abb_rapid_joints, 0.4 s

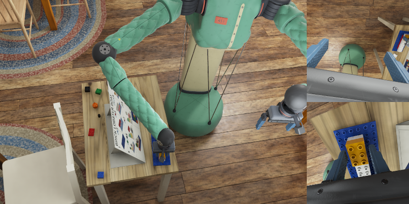R joints 83 51 -108 96 -98 67 42, 782 -331 63, 0 0 -100, 10 -99 0, 43. L joints 87 26 -63 89 86 -116 61, 838 76 523, 0 0 -100, 0 -100 0, 110. Torso joints 746. Base. Camera 1369 -428 1467, -55 2 -84, -3 100 5
T_ROB_R: MoveAbsJ [82.6,51.2,-107.6,96.3,-98.3,67.2,41.8], vmax, fine, tool0;
T_ROB_R: g_MoveTo 43.3;
T_ROB_L: MoveAbsJ [86.9,26.4,-62.6,88.7,85.8,-115.7,60.6], vmax, fine, tool0;
T_ROB_L: g_MoveTo 110.0;
Set_torso [745.5];
Set_base [0.0,0.0,0.0];

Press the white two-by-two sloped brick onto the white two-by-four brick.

T_ROB_R: MoveAbsJ [84.4,52.1,-108.0,98.1,-97.6,68.1,40.6], vmax, fine, tool0;
T_ROB_L: MoveAbsJ [86.9,26.5,-62.6,88.9,85.8,-115.7,60.7], vmax, fine, tool0;
